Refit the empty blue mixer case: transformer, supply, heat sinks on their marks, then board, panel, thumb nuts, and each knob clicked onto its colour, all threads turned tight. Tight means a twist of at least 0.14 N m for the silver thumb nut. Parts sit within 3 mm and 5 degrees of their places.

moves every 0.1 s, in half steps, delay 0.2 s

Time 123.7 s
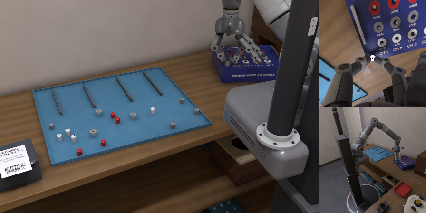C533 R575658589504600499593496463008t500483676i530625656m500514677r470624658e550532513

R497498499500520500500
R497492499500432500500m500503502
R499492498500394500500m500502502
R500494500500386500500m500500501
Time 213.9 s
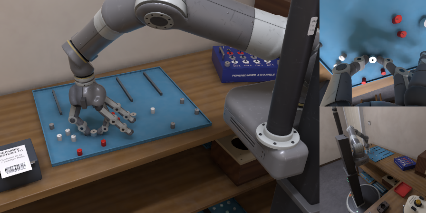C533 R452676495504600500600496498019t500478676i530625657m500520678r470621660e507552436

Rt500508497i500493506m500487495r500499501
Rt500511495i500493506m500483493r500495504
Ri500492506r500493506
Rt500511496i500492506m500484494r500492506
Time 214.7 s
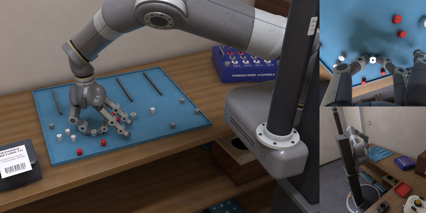C533 R452676495504600500600496498015t500480675i530613667m500518677r470609669e507552436

R508478509500498500500i500492505r500500499
R519460521500496500500
R544464547500492500500i500496502r500499500
R567476573499490498500r500493504
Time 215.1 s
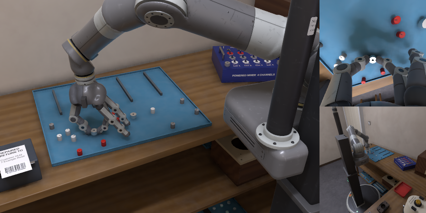C533 R452674496504600500600496499015t500480675i530603673m500518677r470608670e507551436

R580482588499488498500
R583482593500486500500i500498501r500493504
R586482594500486500500
R587482596500486500500
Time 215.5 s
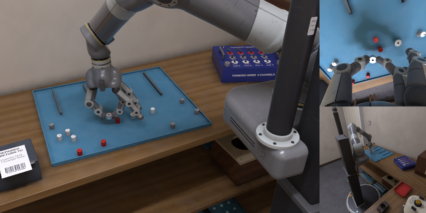C533 R466668510504600500600496506015t500480675i530599675m500518677r470602673e511542445

R587484596500486500500
R587484596502486499500r500498501e521484563
R586484594501486497500e521488563
R584482595499486498500e525488568
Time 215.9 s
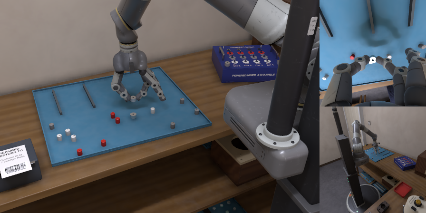C533 R485664531504600501598496518015t500480675i530597676m500518677r470599675e516535460

R585482597500486500500
R586482594502486499500
R586482594502486499500
R586484594500486500500
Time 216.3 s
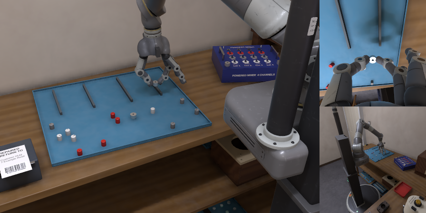C533 R504661553504600501596496529015t500480675i530597676m500518677r470598676e522532476

R586484594500486500500
R586482594502486499500
R584482595502486499500
R584484595500486500500
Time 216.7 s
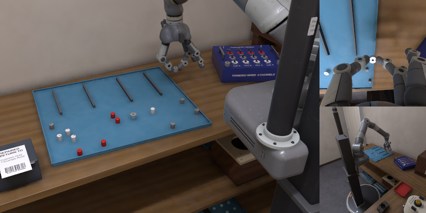C533 R523657574504600501592495539015t500480675i530597676m500518677r470598676e530532492

R587484596501486502500
R586484594501486502500
R586482594500486500500
R586484594502486499500
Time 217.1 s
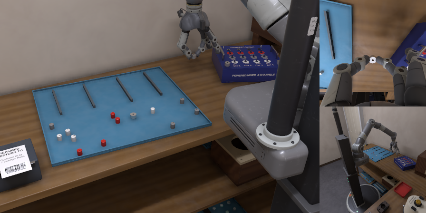C533 R543653595504600502587496549015t500480675i530597676m500518677r470598676e540535508

R586484594503486501500e554542565
R585482592501488502500
R579484587501488502500
R568490575503488501500
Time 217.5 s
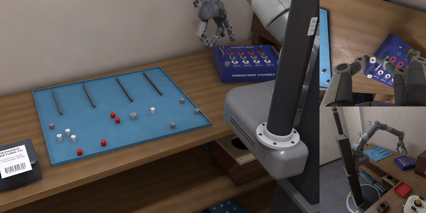C533 R562649616504600502581495559015t500480675i530597676m500518677r470598676e553543523

R543502548
R521512524502498499500
R507512510502498499500
R502506503
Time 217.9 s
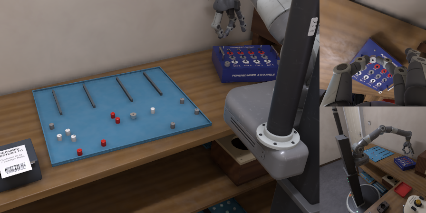C533 R576648632503600503576496565015t500480675i530597676m500518677r470598676e566554535

hold
R500500500
hold
hold
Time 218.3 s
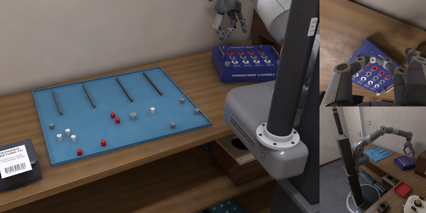C533 R578649633504600503575495566015t500480675i530597676m500518677r470598676e566556536

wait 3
R498520501498500501500
R499540503
R499542503
R498528501
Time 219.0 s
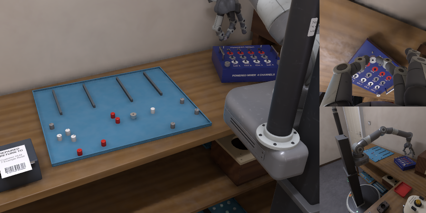C533 R577652633503600503575496566015t500480675i530597676m500518677r470598676e567557536

R500522500
R500522500
R500514500
hold
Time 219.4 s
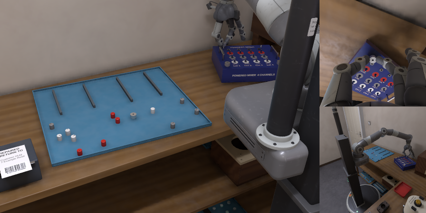C533 R577659634503600503575496566015t500480675i530597676m500518677r470598676e567561538

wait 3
Rt500508497m500487495
Rt500503499m500496499
Rt500499500m500501500
R500500500t500498500m500502500
Rt500497500m500502500
hold
hold
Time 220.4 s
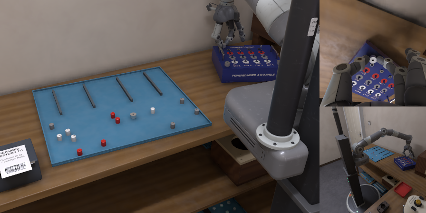C533 R577660634503600503575496566019t500478675i530597676m500521678r470598676e567561538

hold
R500496500500494500500t500499500i500513492m500501500r500513492
R502482499500466500500t500499500i500517490r500516490
R503470498500438500500t500503500i500525482m500496500r500525483
R502476496500428500500t500504500
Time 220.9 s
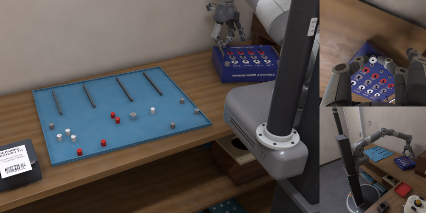C533 R577660634503600503572496570022t500476675i530603672m500522678r470604672e567561538

R501492497500426500500m500496500
R500500500500424500500t500504500i500504497m500496500
R500500500500430500500t500504500m500496500
R503498501500458500500t500502500i500499501m500496499r500502498
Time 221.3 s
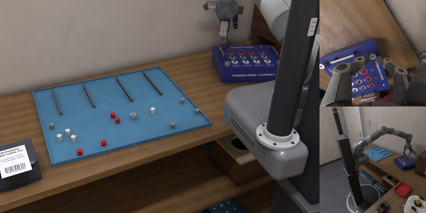C533 R578656633501600504524495597015t500480675i530624657m500518678r470623659e571555537

R500500500t500502500i500499501m500498500
Rt500503499i500499501m500495498r500501499
Rt500501501i500500499m500500501r500503498
Rt500503499i500499501m500495498r500502498
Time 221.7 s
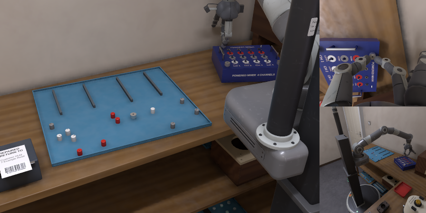C533 R578656633500600504497496600008t500483675i530625657m500514677r470622659e574554537

R500508500t500501500i500500499m500499500r500502498
R500516500500508500500t500499501i500504497m500502501
R500514500500544500500t500499501r500501499
R501512497498584501500i500503497m500505503
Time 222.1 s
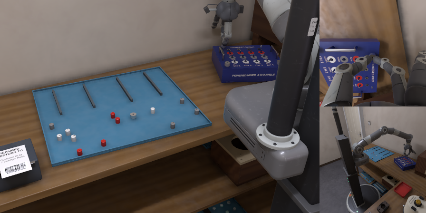C533 R578657633500600505499495600003t500485675i530622660m500511676r470624658e574555537

R499512498498602501500i500501499m500506503
R500512500500606500500m500506503e464528500
R499512498499606498500m500507504
R499512498497604499500m500508504
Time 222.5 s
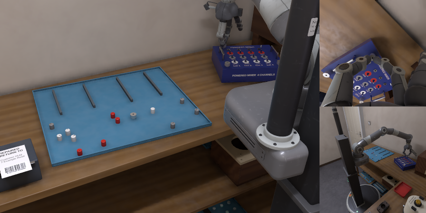C533 R577657634502600504557495582004t500483676i530625657m500511676r470625657e570557537

R500512500498604501500m500508504
R500512500498606501500m500509504
R500512500498606501500
R500512500500606500500m500510505
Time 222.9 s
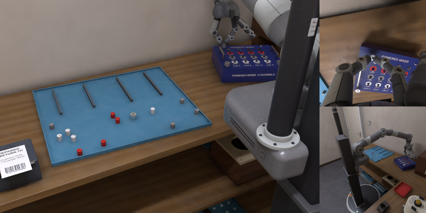C533 R577657634504600501599496515005t500483676i530625657m500511676r470625657e564563538

R502512499500606500500m500510505
R502512499498606501500m500511505
R502512499498598501500
R501504497498532501500m500512505
